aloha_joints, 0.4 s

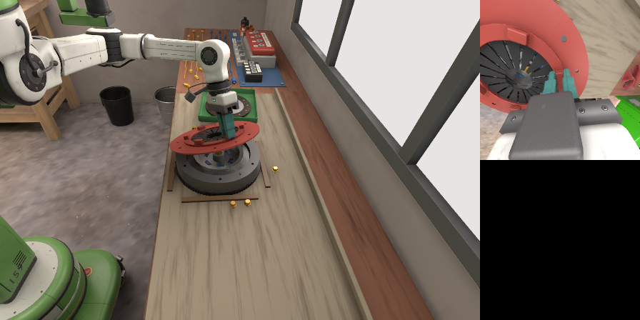R joints -91 77 90 102 -93 -76 -46, 730 202 202, 22 -32 -92, 54 -75 39, 15. Torso joints 544. Base. Camera 734 -451 696, 4 73 -68, 100 0 6
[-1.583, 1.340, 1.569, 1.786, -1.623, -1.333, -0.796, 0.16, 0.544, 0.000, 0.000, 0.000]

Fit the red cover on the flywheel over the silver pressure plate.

[-1.451, 1.384, 1.640, 1.766, -1.515, -1.359, -0.931, 0.00, 0.545, 0.000, 0.000, 0.000]
